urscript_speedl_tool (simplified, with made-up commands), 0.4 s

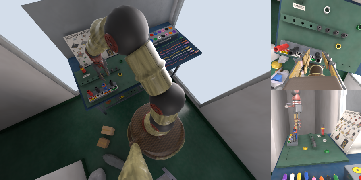R -248 723 457, -1 100 0, 68 1 74, 47. Camera 1736, 0 91 42, 100 0 0

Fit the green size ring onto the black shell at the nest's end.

speedl(in_tool([0.095, 0.215, 0.032, 0.01, 0.00, 0.43]), a=5)
rq_move(165)
